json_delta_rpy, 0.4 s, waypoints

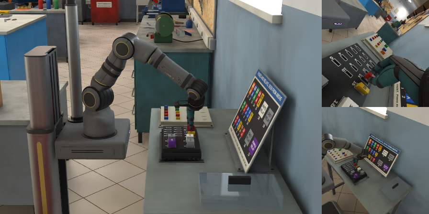R 439 -34 58, 0 2 -100, 1 100 2, 4, tips 13 31 104, 20 48 105, 6 48 105. Base. Camera 313 -1685 681, 0 95 -31, 100 0 1

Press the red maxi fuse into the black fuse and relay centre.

{"arm": {"position": {"x": 0.5, "y": -1.7, "z": -10.2}, "rotation": {"roll": 1.0, "pitch": 0.3, "yaw": 0.0}, "grip": 0.00, "thumb": {"thumb_x": 1.1, "thumb_y": 11.8, "thumb_z": -4.7}, "index": {"index_x": -0.9, "index_y": -6.2, "index_z": -2.2}, "middle": {"middle_x": -0.6, "middle_y": -5.2, "middle_z": -2.5}}, "base": {"forward": 0.3, "left": 0.2, "turn_left": 0.0}}
